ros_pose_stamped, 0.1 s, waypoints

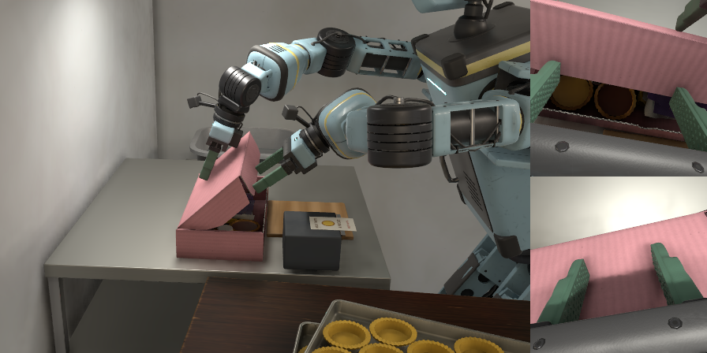R 665 42 114, 35 0 -94, -1 -100 0, 59. L 538 154 142, 79 0 -62, 0 -100 -1, 104. Base. Camera 509 1333 580, 2 -94 -35, -100 -3 3
right_pose: {position: {x: 0.6650, y: 0.0421, z: 0.1141}, orientation: {x: 0.984, y: -0.003, z: 0.179, w: 0.001}}
right_gripper: {position: 0.0595}
left_pose: {position: {x: 0.5379, y: 0.1541, z: 0.1422}, orientation: {x: -0.899, y: 0.004, z: -0.438, w: 0.003}}
left_gripper: {position: 0.1038}
base: {forward: 0.0000, left: 0.0000, turn_left: 0.000}

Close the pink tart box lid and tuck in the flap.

right_pose: {position: {x: 0.6629, y: 0.0426, z: 0.1101}, orientation: {x: 0.985, y: -0.001, z: 0.175, w: 0.002}}
left_pose: {position: {x: 0.5376, y: 0.1550, z: 0.1392}, orientation: {x: -0.897, y: -0.003, z: -0.442, w: 0.006}}
left_gripper: {position: 0.1040}
base: {forward: 0.0002, left: -0.0006, turn_left: 0.000}
